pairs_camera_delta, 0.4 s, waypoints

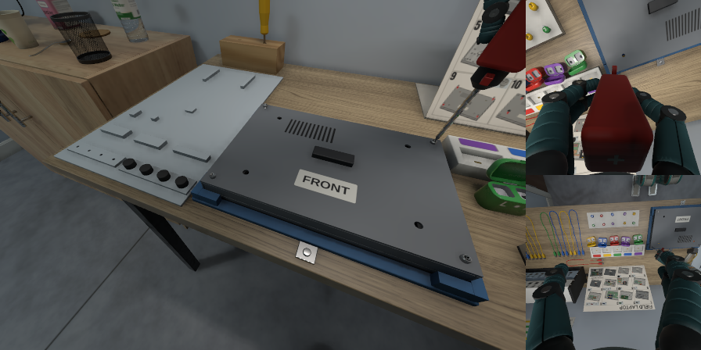R 468 -200 -154, 0 66 75, -93 -28 24, 126, tips 0 -75 146, 12 74 147, -12 74 147. L 281 -152 207, -2 67 74, -71 -53 46, 35, tips 0 27 145, 12 -25 146, -12 -25 145. Base. Head 22 49. Camera 237, 0 -66 -75

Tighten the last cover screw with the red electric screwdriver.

R: position x=+0 y=+0 z=+0 rotation rx=+0.1 ry=-0.1 rz=+0.0 | L: position x=+1 y=-6 z=-8 rotation rx=+0.0 ry=+0.3 rz=+1.1 grip=-15 thumb thumb_x=+0 thumb_y=-45 thumb_z=-25 index index_x=+0 index_y=+39 index_z=-20 middle middle_x=+0 middle_y=+38 middle_z=-19 | base forward=+0 left=+0 turn_left=+0.0
